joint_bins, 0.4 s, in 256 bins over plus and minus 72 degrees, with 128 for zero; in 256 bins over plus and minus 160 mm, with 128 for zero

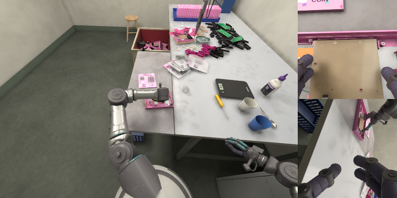R joints 109 43 67 91 -10 -47 -80, 380 -43 115, 0 91 -41, 0 41 91, 12, tips 0 -12 96, 8 12 97, -8 12 97. L joints 104 69 72 104 55 83 -4, 389 384 24, 37 49 -79, 75 -66 -6, 69, tips 0 41 96, 8 -39 97, -8 -40 97. Torso joints 130. Camera 28 57 611, 39 47 -79, 77 -64 0

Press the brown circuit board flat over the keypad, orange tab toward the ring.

128 128 128 128 128 128 128 38 128 128 128 128 128 128 128 128 128 128 128 128 129 126 129 129 209 128 127 128 128 128 128 128 130 128 128
